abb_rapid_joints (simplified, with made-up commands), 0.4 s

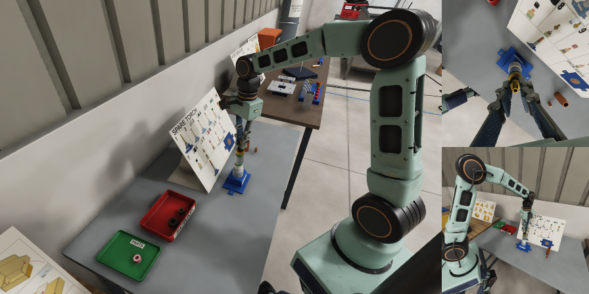R joints -1 18 11 101 -4 61 -83, 490 84 215, 1 0 -100, 99 12 1, 17. Torso joints 303. Base. Camera -54 491 721, 68 -40 -62, -49 -87 3
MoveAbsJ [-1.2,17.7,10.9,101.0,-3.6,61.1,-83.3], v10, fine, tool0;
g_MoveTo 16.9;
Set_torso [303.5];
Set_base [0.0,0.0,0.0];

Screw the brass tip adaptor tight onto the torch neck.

MoveAbsJ [-8.0,17.4,2.6,101.0,-0.6,61.0,-31.5], v100, fine, tool0;
g_MoveTo 9.1;
Set_base [0.1,0.1,0.0];
